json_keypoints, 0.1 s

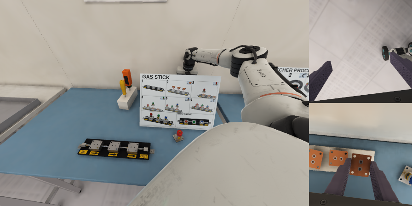R 490 -656 936, 10 -10 -99, -75 -67 0, 41. L 329 500 1210, 0 0 -100, 0 -100 0, 128. Base. Head -41 41. Camera 133 -56 1370, 56 -50 -66, -66 -75 0
{"right": {"points": [478.2, -643.6, 1054.8, 512.8, -635.7, 936.2, 467.2, -676.3, 935.9]}, "left": {"points": [328.8, 500.4, 1329.9, 328.8, 426.4, 1210.0, 328.8, 574.4, 1209.9]}, "base": [0.0, 0.0, 0.000], "head": [-0.721, 0.722]}

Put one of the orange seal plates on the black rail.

{"right": {"points": [484.2, -629.3, 1094.8, 517.2, -624.2, 976.1, 473.9, -660.1, 975.9]}, "left": {"points": [328.8, 500.8, 1329.8, 328.9, 426.7, 1209.9, 328.9, 574.7, 1209.8]}, "base": [-0.3, 0.0, 0.000], "head": [-0.720, 0.721]}
